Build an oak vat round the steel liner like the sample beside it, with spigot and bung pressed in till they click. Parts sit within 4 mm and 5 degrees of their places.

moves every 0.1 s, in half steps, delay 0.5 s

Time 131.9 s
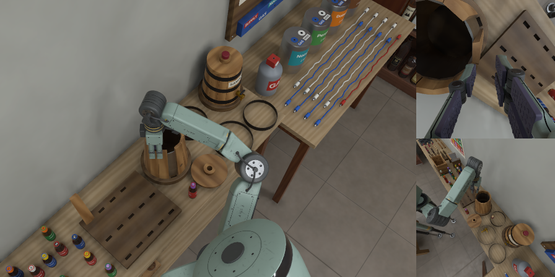C560 R472820418500600492507492401027e552792393

R393504436499452502500e391506496
R393506436499460502500e391508488
R393506436501468502500e390506478
R393504436500478500500e390506470
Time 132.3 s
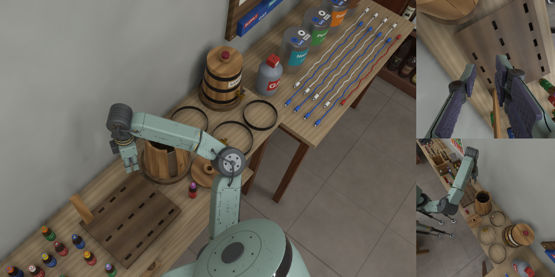C560 R450820405504600491543490410027e534793398

R399504440501486502500
R419504454501492502500
R446504469
R473500485
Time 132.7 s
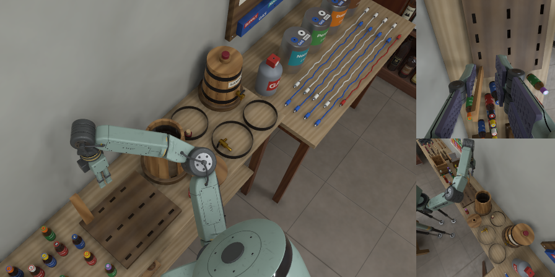C560 R428821392507599491569489429027e511794397

hold
R501500502
hold
R502502501500500500494
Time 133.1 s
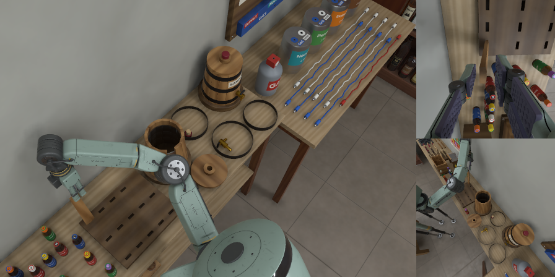C560 R408822380508599492576489436027e487795389

R502516499499500498500
R505532497497500497500
R507542496497500495500
R507540496498500494500
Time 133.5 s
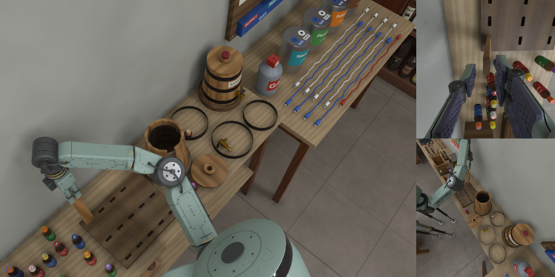C560 R407822379507599492576490436027e486795388

R503524497499500496500
hold
R500500500
R500500500500500500479
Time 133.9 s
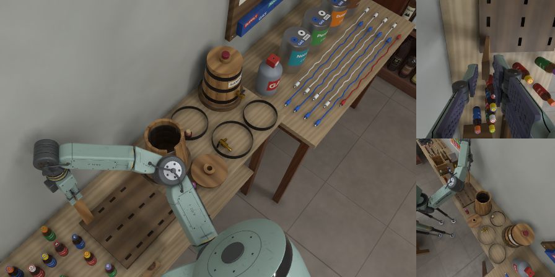C560 R408827379509599491576488436021e487797389

hold
hold
hold
hold
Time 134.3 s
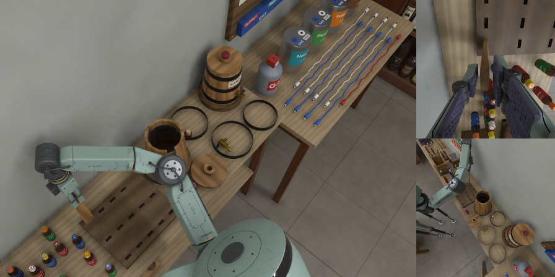C560 R409831378511599491576486436021e487799391

hold
hold
hold
R499498498
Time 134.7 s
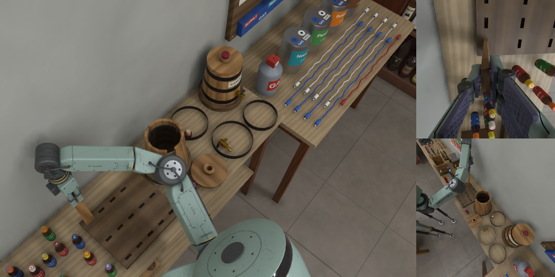C560 R409831378511599491576486436010e487799391

R501490498
R501482498
R504476499
R503478497500500500500
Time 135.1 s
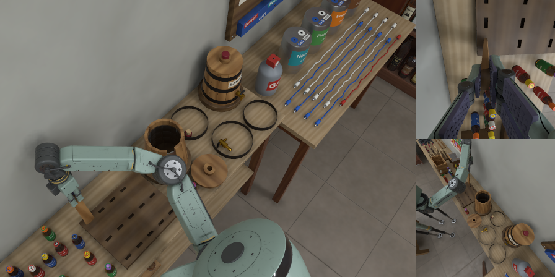C560 R409831378511599491576486436009e487799391

R501484498
hold
hold
hold
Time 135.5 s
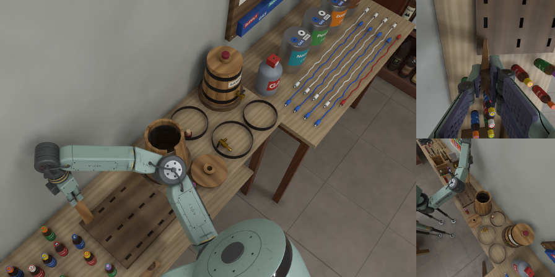C560 R409829378511599491576486436009e487798391

R517492508502504501500
R537486515502510501500
R572486528501516502500
R600490539501520502500
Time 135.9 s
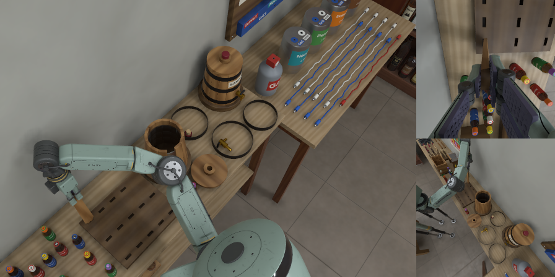C560 R409826378511599491576486436009e487797390

R618494547501524502500e626494536
R623496548500526500500
R625498549500526500500
R623498550500524500500
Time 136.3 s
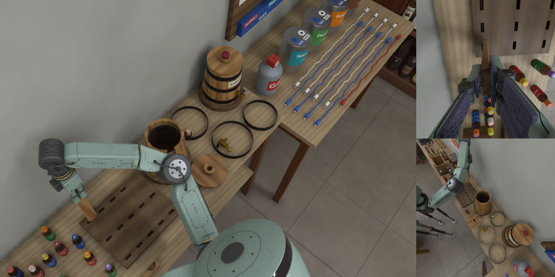C560 R416824381509599492572488431009e496795392

R624498551502524499500e620510501
R624498553501524498500
R621500556499518498500
R619500563500514500500
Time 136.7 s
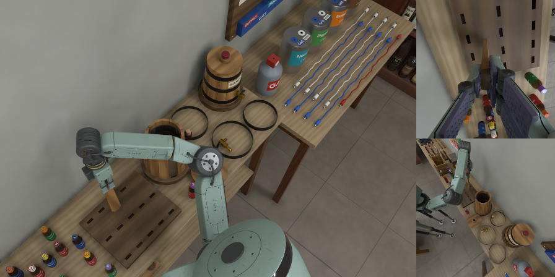C560 R438823389506599491560490421009e516794398

R614500571502510499500e588528487
R604500571501508498500e571526487
R580502559e550516486
R553502542e535502484
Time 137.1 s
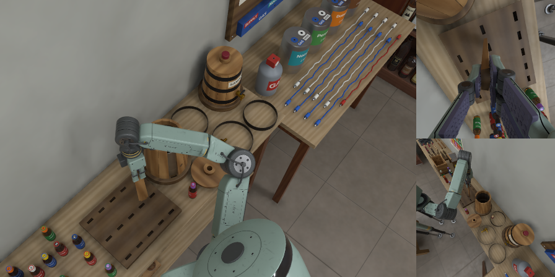C560 R463823400504600492546491412009e542795398

R527500522
hold
hold
R500500500
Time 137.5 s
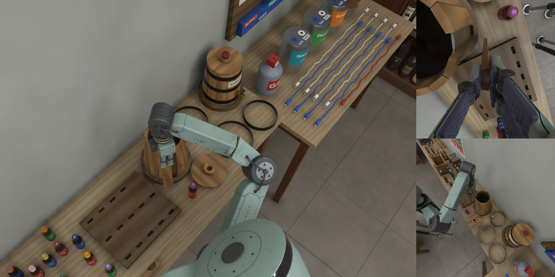C560 R485823414503600492540491409009e560800395

R499500502
R495500514501500502500
R490502525
R486502533
R487502528
